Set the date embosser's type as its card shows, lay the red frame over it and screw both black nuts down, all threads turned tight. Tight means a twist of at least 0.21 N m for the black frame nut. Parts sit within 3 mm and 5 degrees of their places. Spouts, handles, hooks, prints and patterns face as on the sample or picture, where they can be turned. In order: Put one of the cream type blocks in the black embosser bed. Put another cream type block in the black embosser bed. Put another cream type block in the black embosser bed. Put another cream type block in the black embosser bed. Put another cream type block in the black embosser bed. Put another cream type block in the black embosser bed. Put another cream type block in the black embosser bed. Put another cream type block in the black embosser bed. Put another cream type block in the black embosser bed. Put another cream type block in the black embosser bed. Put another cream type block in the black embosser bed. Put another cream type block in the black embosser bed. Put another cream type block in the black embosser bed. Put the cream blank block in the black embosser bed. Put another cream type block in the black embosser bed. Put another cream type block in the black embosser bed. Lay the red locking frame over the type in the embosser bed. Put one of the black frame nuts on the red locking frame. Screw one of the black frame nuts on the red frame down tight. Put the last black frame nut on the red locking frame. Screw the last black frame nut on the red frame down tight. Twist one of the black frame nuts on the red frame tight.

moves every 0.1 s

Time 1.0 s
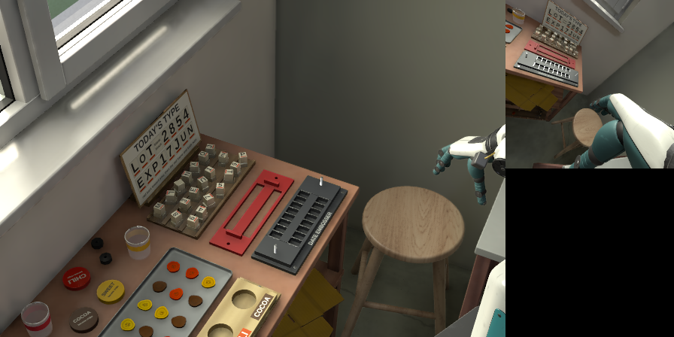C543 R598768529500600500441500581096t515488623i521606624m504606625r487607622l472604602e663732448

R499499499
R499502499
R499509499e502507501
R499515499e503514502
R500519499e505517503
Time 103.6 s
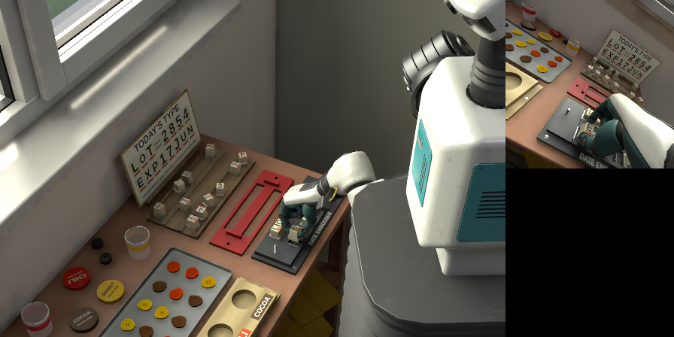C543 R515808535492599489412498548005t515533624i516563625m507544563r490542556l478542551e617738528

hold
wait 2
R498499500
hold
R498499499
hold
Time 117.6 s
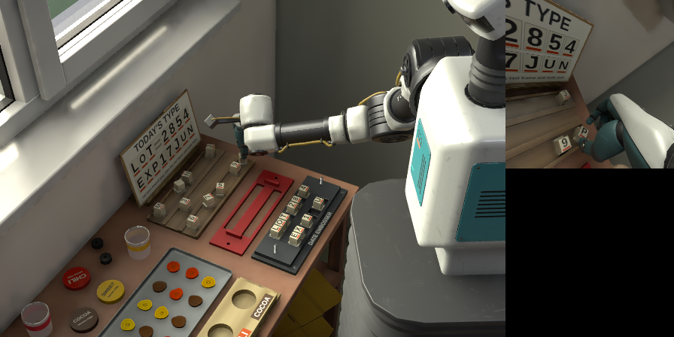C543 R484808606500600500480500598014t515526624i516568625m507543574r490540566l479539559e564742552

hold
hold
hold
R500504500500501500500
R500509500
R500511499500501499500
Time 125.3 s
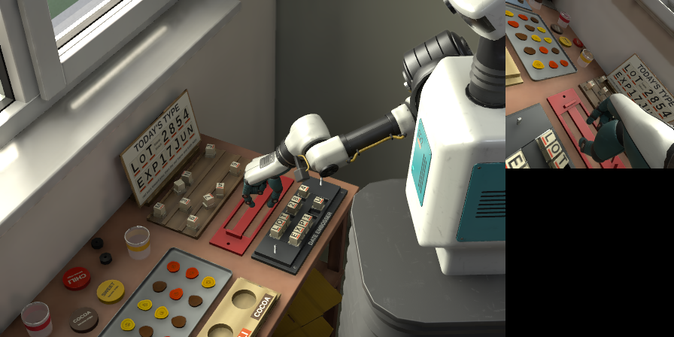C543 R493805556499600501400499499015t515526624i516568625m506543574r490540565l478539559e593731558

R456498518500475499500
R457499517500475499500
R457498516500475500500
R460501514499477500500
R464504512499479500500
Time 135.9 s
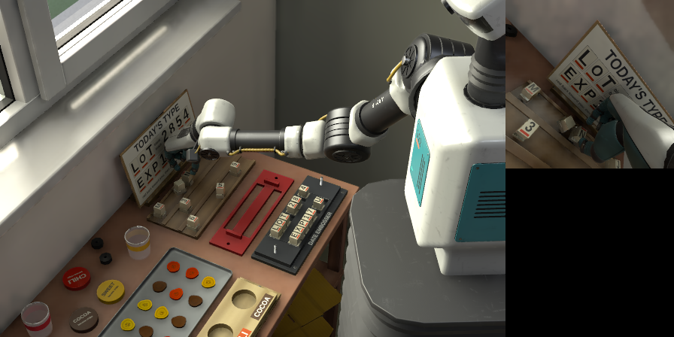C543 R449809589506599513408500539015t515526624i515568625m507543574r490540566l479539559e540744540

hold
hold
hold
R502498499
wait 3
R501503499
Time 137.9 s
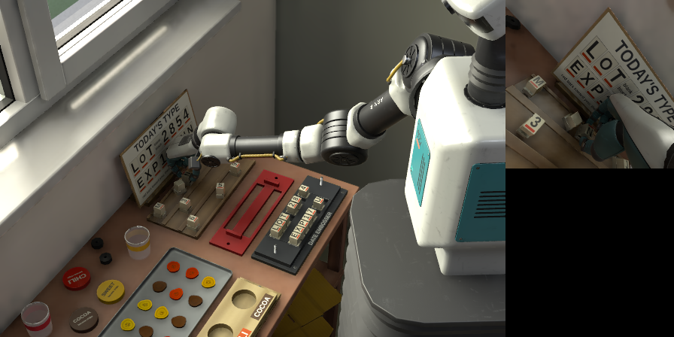C543 R449814588505599512408500538010t515528624i515564625m507543574r490540566l479539559e539744539

Ri501495500
Rt500504500i500499500
R501495500t500504499i500496499
R501490499t501510497i501490497m500500497r500500498l500500498
R500481499t501513496i502485495r500500497
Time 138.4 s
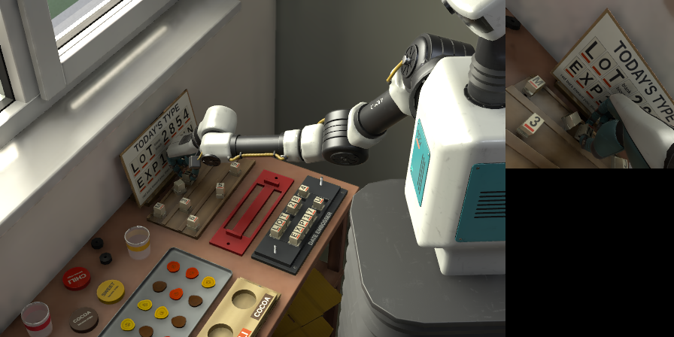C543 R450813589505599513408500538007t515530624i515561626m507543573r490540565l479539559e540745539

R501471499501499500500m500500497l501500497
R506470498500495500500t501514496i502485495m500500497r500500497
R513477496500488500500m500500497r500500497l501501498
R523486494500478500500m500500497l500500498
R533493492500467500500m500500497r500500497l500500498
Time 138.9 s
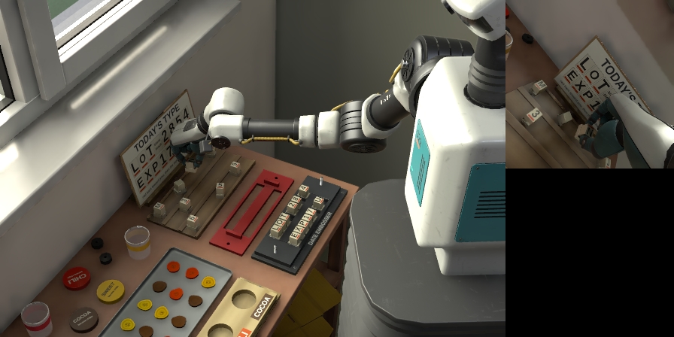C543 R454802587503599514403500523006t515530624i516560625m507543568r491540561l479540555e551743548

R539497490500461500500
R540498489499460500500t502515495m500500497r499501497l500501498
R538498490499461500500
R538499491499460500500
R538499491499461500500t501514496m500501498r500501499l500501498
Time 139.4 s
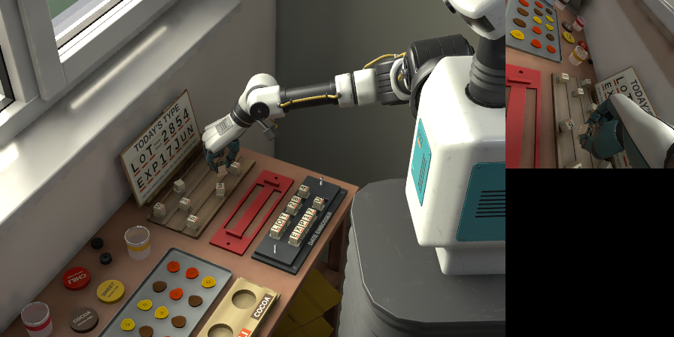C543 R473802583494599513410500456006t515531624i515560625m507544565r490541557l479541552e569727567

R538498490499460500500
R539497490499459500500
R541497491499457500500r500501499
R543498491499455500500
R543498490499454500500
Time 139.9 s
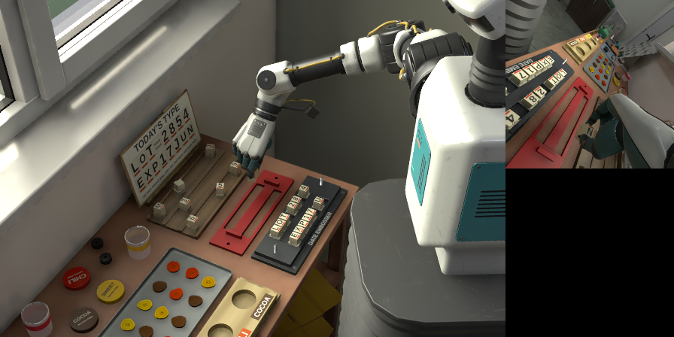C543 R493801578486599505463500407007t515531624i515560625m507545563r490542556l478541551e571713575

R545498490499453500500
R545498491499453500500
R544498491499453499500
R543498491500453499500
R543499490500453499500
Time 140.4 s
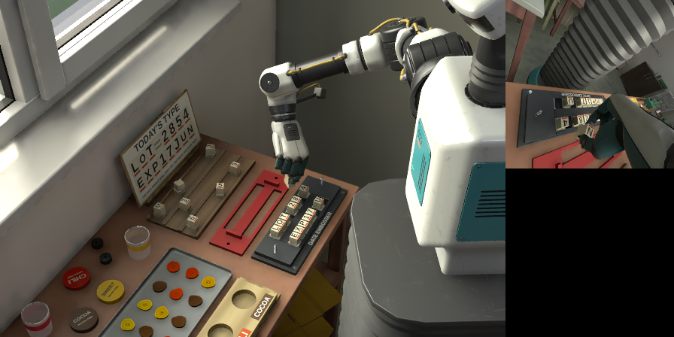C543 R516801572487599492543499410007t515531624i515560625m507545563r490543556l478541551e572712576

R541499491500457499500
R537500491500461499500
R527505494500471499500
R516513496500482500500
R508516497500491500500
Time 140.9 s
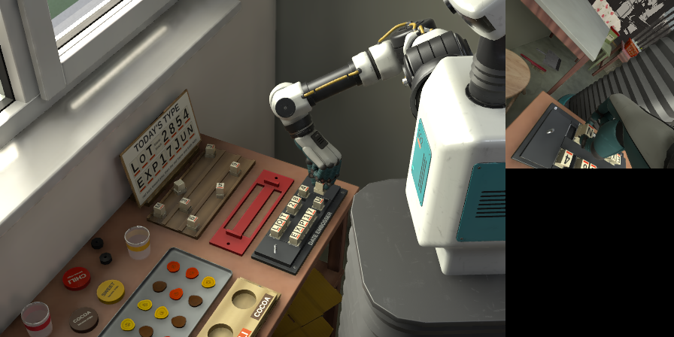C543 R532804569494599486586499449007t515531624i515560625m507545563r490543556l478541551e578715574

R503513498
R500507499501499499500
hold
hold
hold
hold
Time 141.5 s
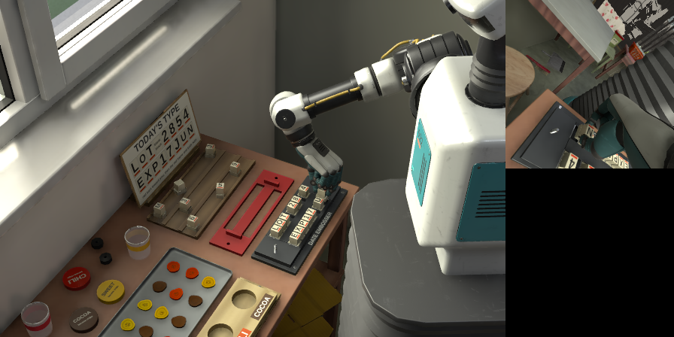C543 R533808568495599487588498452007t515531624i515560625m507545563r490543556l478541551e579722570

hold
hold
R499499499
hold
R499498499
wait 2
R501500500500501500500
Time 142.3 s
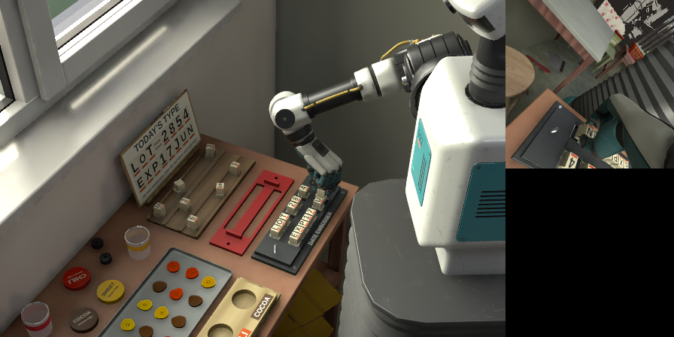C543 R532808568495599487588498452007t515531624i515560625m507545563r490543556l478541551e579722570

R501502500500502500500
R501504500500502500500
R500505499
R499506499
R499506499
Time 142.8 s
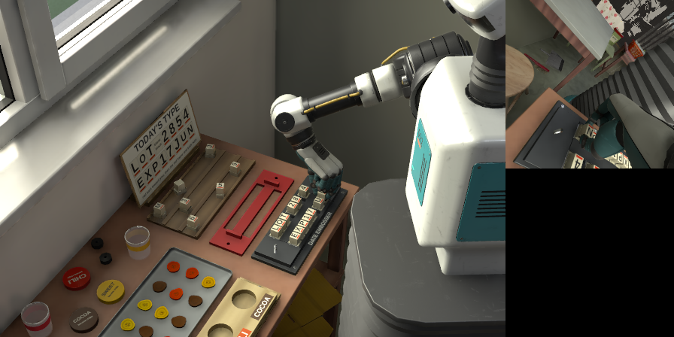C543 R533811569494599486587498450007t515531624i515560625m507545563r490543556l478541551e579724568

R499506499
R500505499
hold
R500500499
hold
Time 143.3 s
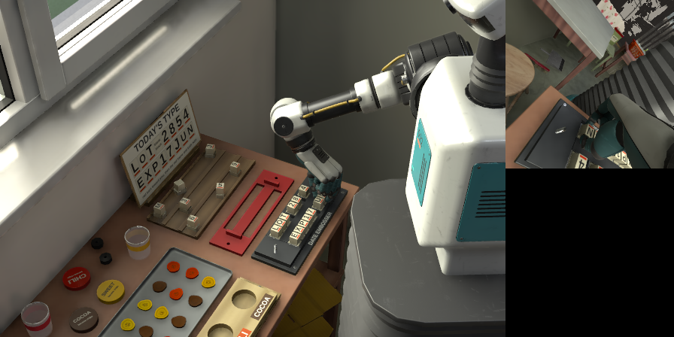C543 R533814569494599487587498451007t515531624i515560625m507545563r490543556l478541551e578727566

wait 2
R499498499t501507498i501493498
Rt500499500i500499500
R499497499t500498500i500502500
R500496499t500496500i500504500
R500494499t500495500i499507500m500500502r500499502l500499501
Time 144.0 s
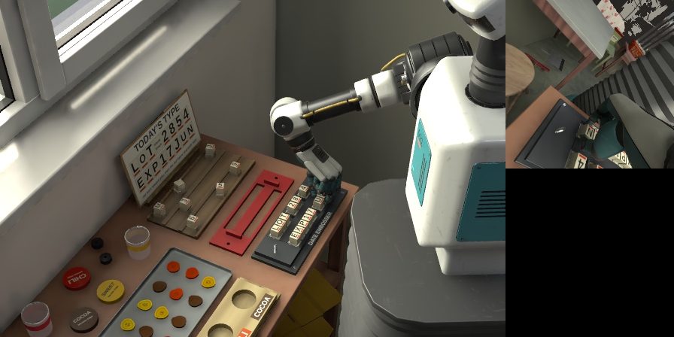C543 R533813569494599487587498451011t515528624i515563626m507545563r490543556l478541551e578727566

R499490499t500496500m500499505r500497503l501498505
R496482500500503500500t500499500i500503500m500499504r500498506l500499504
R490476501500507500500t500501500m499499507r500499504l500499503
R478481503499515500500r500500503l500499504
R466490504499522501500m500500505r500500502l501499504
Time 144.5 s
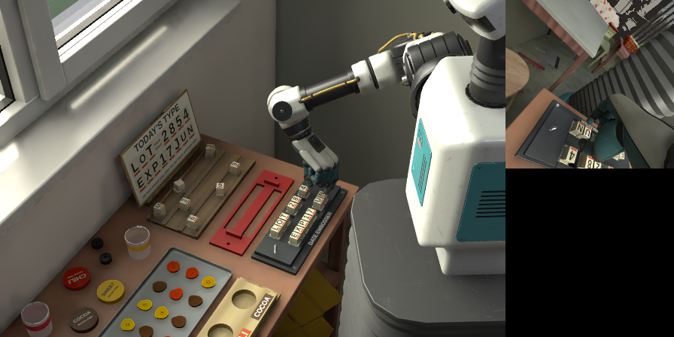C543 R528805569493599487581498442015t515525624i515568626m506543571r490540562l478539556e576719572

R455496505499529502500r500500502
R449498505499533502500m500501502r500500502
R445499505499536502500r500500502l500500501
R445499505499536502500r500500502
R445498505500536503500
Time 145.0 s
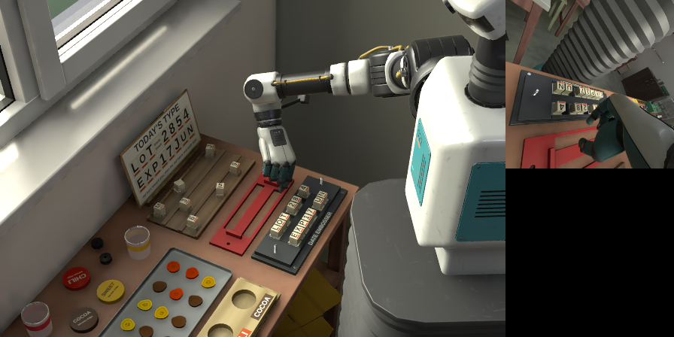C543 R503805573484598492537498407015t515525624i515568626m506544574r490540565l479539559e564726567

R445498506500535503500
R446499506501535503500
R446499505501535503500
R446499505502536502500
R446498505502536502500
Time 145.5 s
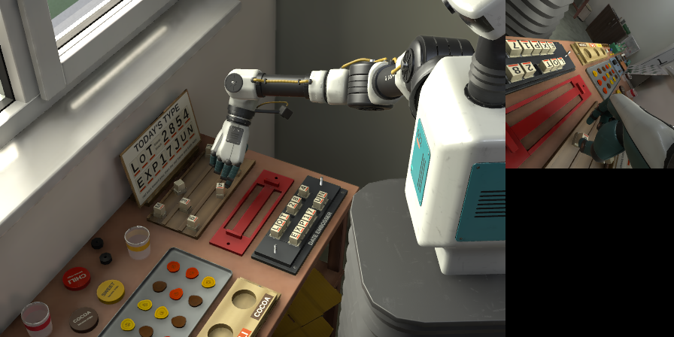C543 R474805577479598504475499403015t515525624i515568626m506544574r490540566l478539560e552730562

R445498505502536503500
R446499505503535503500
R453503504503530502500
R461506503502525502500
R475507502502516501500
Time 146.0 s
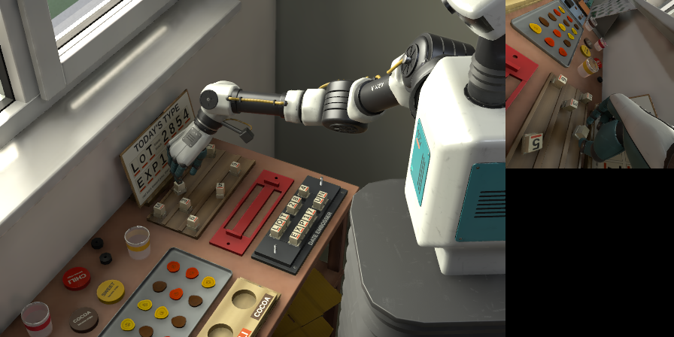C543 R449806580483597517427499431015t515525624i515568626m506544574r490540566l478539560e539736551

R488506501502508501500
R497503500502503500500
hold
hold
hold
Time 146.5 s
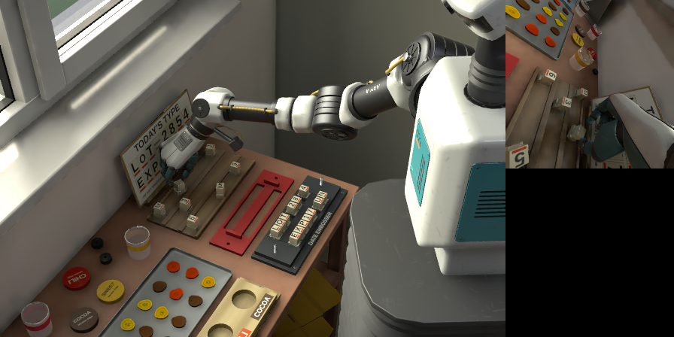C543 R446809580484597520422500437015t515525624i515568626m506544574r490540566l478539560e535736548

hold
hold
hold
R502498499
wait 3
R501503500
R502509500500500501500
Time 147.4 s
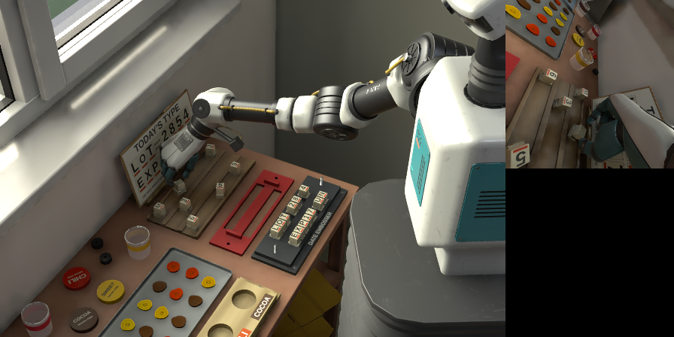C543 R446809581484597520422500437015t515525624i515568626m506544574r490540566l478539560e535736548

R502511499
R502509498
hold
hold
hold
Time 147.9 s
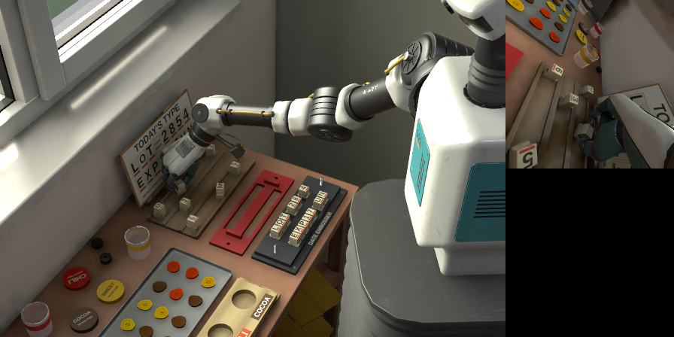C543 R446814580483597520422500437015t515525624i515568626m506544574r490540566l478539560e533736547

R501498499
hold
hold
Rt500505500i500494500
R501499499
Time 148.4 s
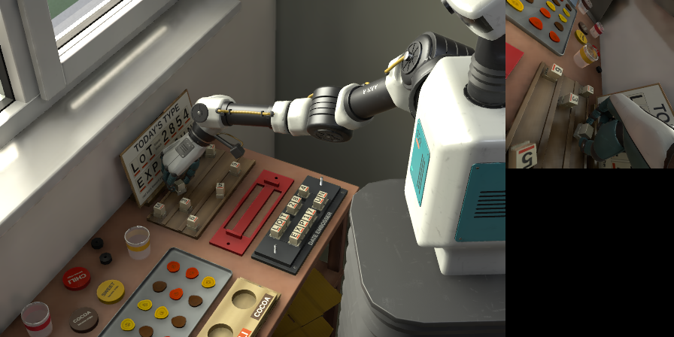C543 R446814581483597520422500437012t515528624i515565626m506544574r490540566l478539560e532736547

Ri500493500
R501499499t500504500i500493500
Rt500501500i500496499
R502497499t501507498i501492497m500500499r500500499l500501499
R502492499t501513496i502488495m500500497r500500497l501500497
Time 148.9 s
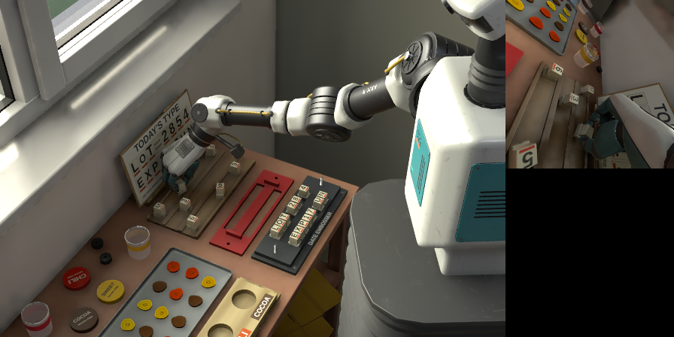C543 R446814581483597520422500437008t515529624i516560625m506544574r490540565l478539559e532735547

R501486499t502515495i502487495l501501497
R501475499t501516495i502486495m500500497r500500497
R504469498500501500500t501515496m500500497r500500497l501500498
R511472495500505500500m500500497l500500498
R520481492500510500500t502514496m500500497r500500497l500500498
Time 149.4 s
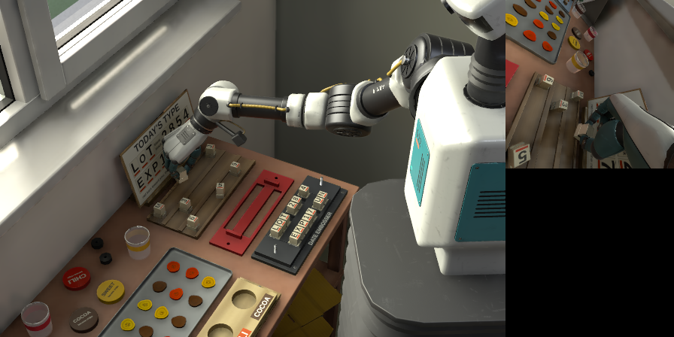C543 R449803580485597521419500441007t515531624i516560625m506544569r490540561l479540555e542737551

R532490487500516500500
R541496483500521500500t502515496m500500497r500501497l500501498
R547499479500524501500
R548499479500525501500
R548499479500526501500m500500497r499501499l500501498
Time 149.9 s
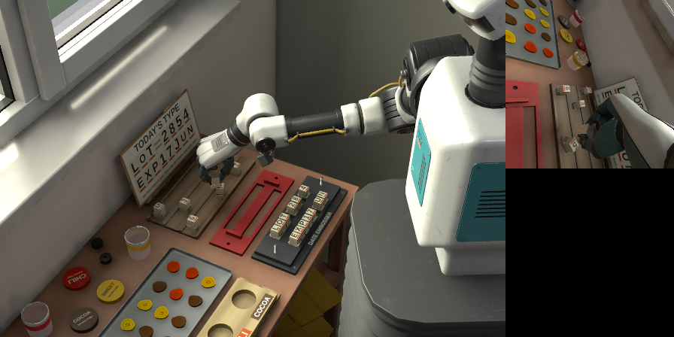C543 R471801571493596525403499475007t515531624i516560625m507544565r491541557l479541553e572739556

R549499478500527501500
R550500479500527500500
R551500479500527500500m500501499r500501499
R550499480501527500500
R549499480501527500500
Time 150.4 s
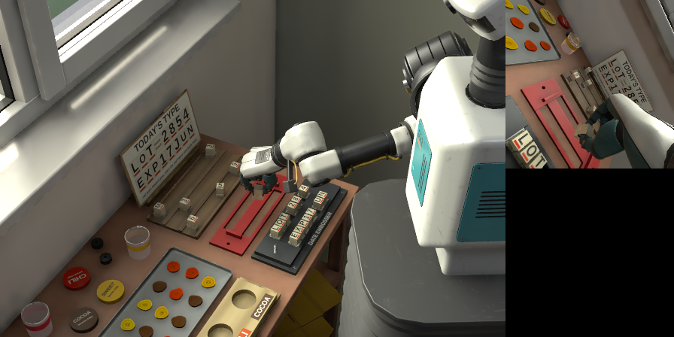C543 R496801561504596526402498521007t515531624i516560625m507545563r490542556l478541551e595739548

R545501482501525500500
R538503485500521500500
R526509489500515499500
R514516493500508499500
R505517497500504499500
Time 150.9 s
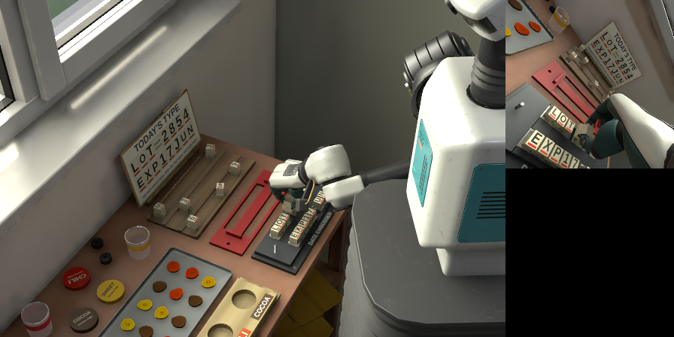C543 R512806555511596525412498547007t515531624i516560625m507545563r490542556l478541551e606743533

R501512499
R499505499
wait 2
R499499499
hold
R498500499
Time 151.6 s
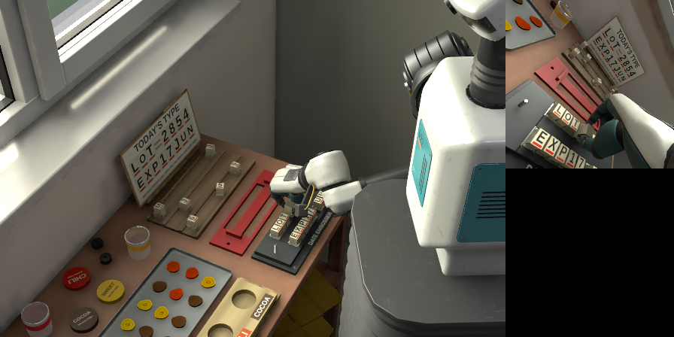C543 R512808555511596524412498548007t515531624i516560625m507545563r490542556l478541551e606745530

R497501500501499500500
R497503500
R498505499500499499500
R499506499
R500506499500500500500
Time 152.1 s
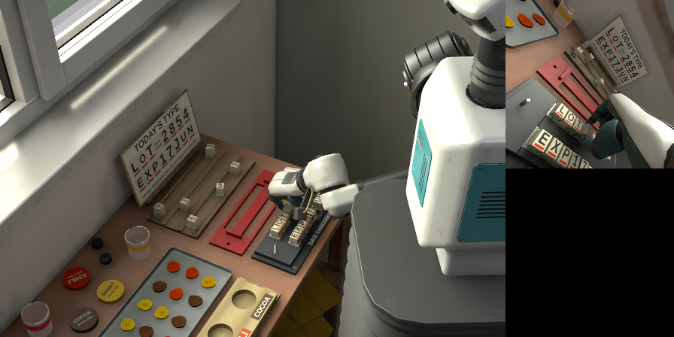C543 R511811555512596525412499547007t515531624i516560625m507545563r490542556l478541551e605746529

R500506499
R499506499
R498505499
R499502499
hold
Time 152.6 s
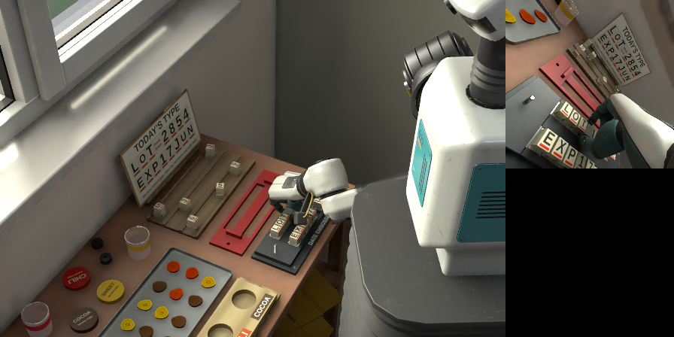C543 R511814555511596525412498547007t515531624i516560625m507545563r490542556l478541551e604746528

hold
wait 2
R498499500
R497500500
hold
R498499499i502487496r500501500
